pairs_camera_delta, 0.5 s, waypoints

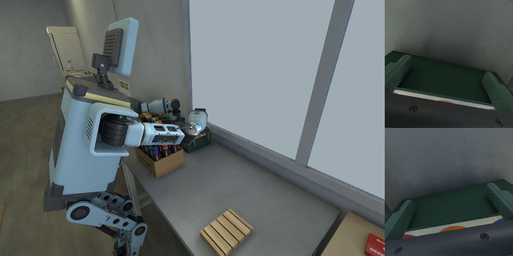R 59 95 1263, 4 91 42, -80 28 -53, 110. L -120 4 1481, 4 91 42, 79 -29 54, 110. Base. Camera 1444, -3 -91 -42

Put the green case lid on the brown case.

R: position x=-5 y=-5 z=+6 rotation rx=-0.2 ry=-0.7 rz=+0.4 | L: position x=+6 y=+1 z=-8 rotation rx=-0.2 ry=+0.1 rz=-0.2 | base forward=+0 left=+0 turn_left=+0.0
